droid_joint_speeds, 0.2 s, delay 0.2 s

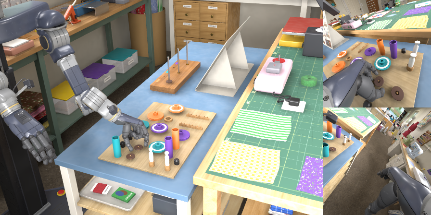R joints 43 49 -34 118 35 -115 18, 457 -259 172, 0 0 -100, 100 0 0, 96, tips 15 -12 123, 21 106 124, 4 106 125, -13 107 122, -28 104 102. L joints -10 35 -25 83 -24 -98 92, 576 76 25, 29 -18 -94, -51 -86 0, 26, tips 15 -18 124, 15 -76 125, 6 -43 74, -10 -40 66, -21 -39 60. Torso joints 527. Base. Camera 1282 -827 808, -48 73 -48, 85 53 -5

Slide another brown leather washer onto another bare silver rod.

[0.00, 0.00, 0.00, 0.00, 0.00, 0.00, 0.00, 0.00, 0.000, 0.000, 0.000, 0.000, 0.000, 0.000, 0.000, 0.000, 0.000, 0.000, 0.000, 0.000, 0.000, 0.000, 0.000, 0.00, 0.00, 0.00, 0.00, 0.00, 0.00, 0.00, 0.78, 0.000, -0.016, 0.000, 0.000, 0.028, 0.000, 0.000, 0.000, 0.000, 0.000, 0.000, 0.000, 0.000, 0.000, 0.000, 0.000, 0.000, 0.000, 0.00]
